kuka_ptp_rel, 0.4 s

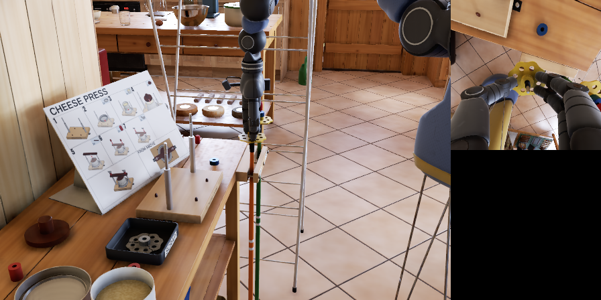R joints 8 123 -30 138 -54 8 -114, 376 -572 126, -1 0 -100, -45 -90 1, 33, tips 0 -29 176, 15 27 178, -15 27 178. Torso joints 637. Base. Camera 1031 536 630, -42 -82 -40, -89 46 -1

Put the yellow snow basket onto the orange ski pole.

GRIP(28.7)
SET_thumb({thumb_x 0.0, thumb_y 7.9, thumb_z -1.5})
SET_index({index_x 0.0, index_y -4.1, index_z -1.3})
SET_middle({middle_x 0.0, middle_y -7.4, middle_z -1.1})
